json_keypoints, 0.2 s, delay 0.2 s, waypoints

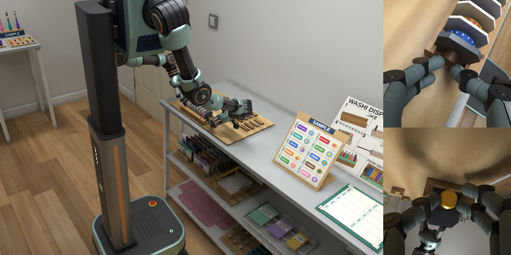R 436 -40 48, -13 76 -64, -91 -34 -21, 21, tips 0 -17 147, 12 25 147, -12 18 147. L 400 203 52, 13 -56 -82, -83 -52 23, 11, tips 0 12 146, 12 -11 147, -12 -22 147. Base. Camera -451 -1199 943, 46 70 -55, 85 -52 4
{"right": {"points": [451.9, -130.7, 124.9, 454.8, -32.9, 52.4, 417.1, -47.0, 43.6], "thumb": [0.0, -17.1, 146.7], "index": [11.5, 24.5, 146.7], "middle": [-11.5, 17.8, 146.9]}, "left": {"points": [385.1, 270.2, 150.2, 387.3, 194.9, 55.4, 413.2, 211.2, 48.3], "thumb": [0.0, 11.9, 146.2], "index": [11.5, -11.3, 147.1], "middle": [-11.5, -21.8, 146.5]}, "base": [0.0, 0.0, 0.000]}

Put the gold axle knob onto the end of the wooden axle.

{"right": {"points": [450.7, -123.7, 122.9, 452.8, -26.6, 50.0, 418.5, -39.0, 42.0], "thumb": [0.0, -15.1, 146.1], "index": [11.5, 24.3, 146.3], "middle": [-11.5, 14.8, 146.1]}, "left": {"points": [385.4, 269.4, 149.8, 387.9, 194.4, 54.9, 413.2, 210.2, 48.0], "thumb": [0.0, 11.6, 146.2], "index": [11.5, -9.7, 146.7], "middle": [-11.5, -21.4, 146.4]}, "base": [0.0, 0.1, 0.001]}
